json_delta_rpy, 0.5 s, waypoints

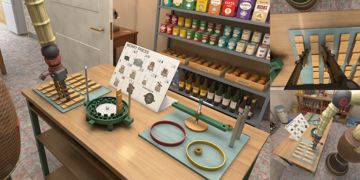R 411 341 40, 16 7 -98, -39 92 0, 44. Base. Camera 314 -773 678, 37 79 -48, 91 -40 4

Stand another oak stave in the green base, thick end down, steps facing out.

{"arm": {"position": {"x": 1.3, "y": 0.2, "z": -7.5}, "rotation": {"roll": 0.2, "pitch": -0.2, "yaw": 0.0}, "grip": 0.14}}
